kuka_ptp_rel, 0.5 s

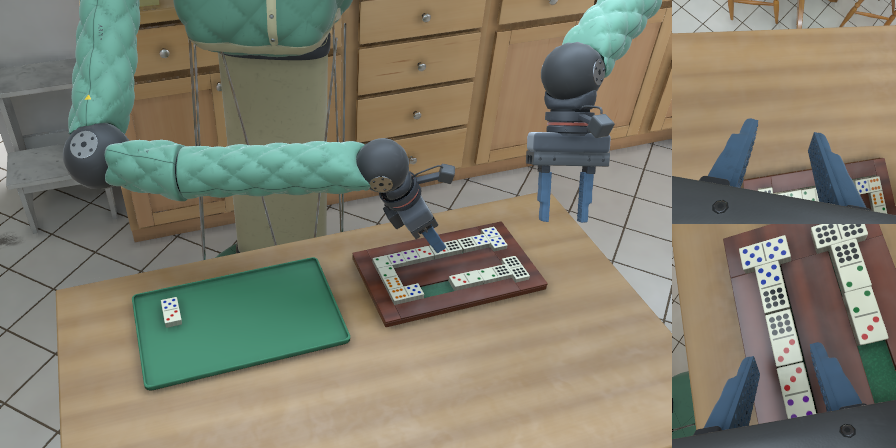R joints 56 1 -83 94 -112 69 -23, 539 390 921, -18 48 -86, 94 34 0, 47. L joints 91 88 -99 120 -117 56 43, 683 565 1104, 54 2 -84, 5 -100 0, 47. Torso joints 809. Camera 1547 277 1809, -76 -5 -65, -7 100 1

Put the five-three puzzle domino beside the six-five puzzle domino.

R: PTP_REL {A1 -1.40, A2 11.82, A3 4.45, A4 13.82, A5 -10.97, A6 3.02, A7 24.68}
L: PTP_REL {A1 -0.15, A2 0.09, A3 -0.15, A4 -0.16, A5 -0.03, A6 -0.39, A7 -0.11}
SET_torso({t1 1.9})
